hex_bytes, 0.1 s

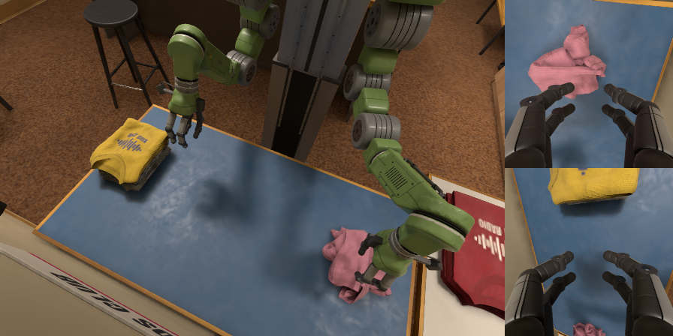R -163 595 474, -14 94 -31, 37 34 86, 43, tips 19 -30 147, 18 30 147, -18 29 147, -18 -30 147. L 324 636 124, -3 100 -8, -40 -9 -91, 44, tips 18 30 147, 18 -30 147, -18 -30 147, -18 30 147. Base. Camera 1615, 5 85 53, 100 -6 0

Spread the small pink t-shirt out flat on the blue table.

7F47FE7FE800800800A8780080080080080080080080080080080080080C802805800800800A7980080080080080080080080080080080080089385F804
